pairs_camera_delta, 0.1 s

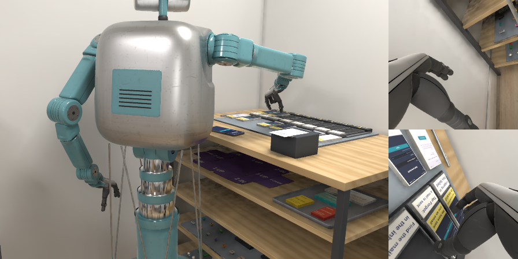R 407 -104 1835, 29 86 41, -56 -20 81, 41, tips 15 8 125, 15 85 126, 7 44 65. L -366 316 1600, 4 94 35, -33 34 -88, 96, tips 15 12 123, 21 -106 124, 4 -106 125. Base. Camera 1200, 1 -97 -22

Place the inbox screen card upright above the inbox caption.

R: position x=+9 y=+3 z=-50 rotation rx=+0.0 ry=+0.6 rz=-0.1 grip=-1 thumb thumb_x=+0 thumb_y=+0 thumb_z=+0 index index_x=+0 index_y=+0 index_z=+0 middle middle_x=+0 middle_y=-1 middle_z=+7 | L: position x=+0 y=+0 z=+0 middle middle_x=+0 middle_y=+0 middle_z=+0 | base forward=+0 left=+0 turn_left=+0.0
